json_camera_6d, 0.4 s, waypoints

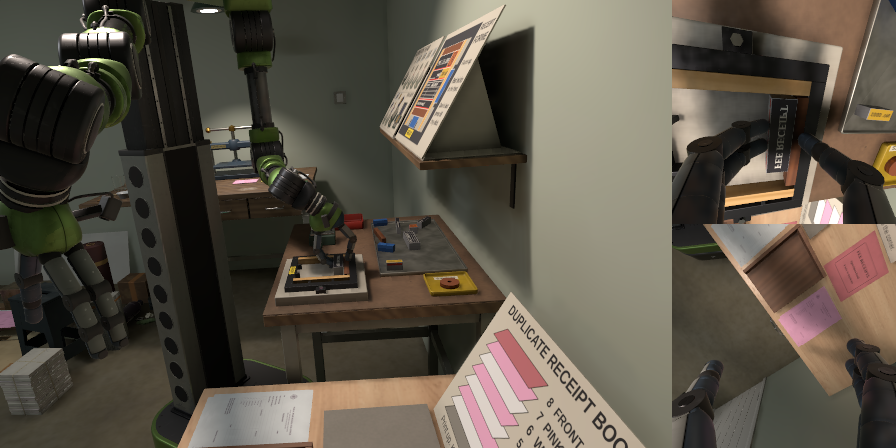R -295 110 476, 7 95 29, 86 9 -50, 126, tips 0 -75 146, 12 74 147, -12 74 147. L 8 91 1151, 28 92 27, 96 -27 -9, 31, tips 0 24 145, 12 -24 147, -12 -24 147. Base. Camera 473, -7 -96 -29
{"right": {"position": [-0.295, 0.110, 0.476], "rotation": [0.503, -0.285, 0.816, 0.861, 0.087, -0.501], "gripper": 0.126, "thumb": [0.000, -0.075, 0.146], "index": [0.012, 0.074, 0.147], "middle": [-0.012, 0.074, 0.147]}, "left": {"position": [0.008, 0.091, 1.151], "rotation": [0.009, -0.284, 0.959, 0.959, -0.270, -0.089], "gripper": 0.031, "thumb": [0.000, 0.024, 0.145], "index": [0.012, -0.024, 0.147], "middle": [-0.012, -0.024, 0.147]}, "base": [0.000, 0.000, 0.000]}

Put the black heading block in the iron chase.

{"right": {"position": [-0.295, 0.110, 0.476], "rotation": [0.503, -0.286, 0.816, 0.861, 0.087, -0.501], "gripper": 0.126, "thumb": [0.000, -0.075, 0.146], "index": [0.012, 0.074, 0.147], "middle": [-0.012, 0.074, 0.147]}, "left": {"position": [0.000, 0.074, 1.146], "rotation": [0.008, -0.284, 0.959, 0.979, -0.191, -0.065], "gripper": 0.029, "thumb": [0.000, 0.023, 0.145], "index": [0.012, -0.022, 0.147], "middle": [-0.012, -0.022, 0.147]}, "base": [0.000, 0.000, 0.000]}
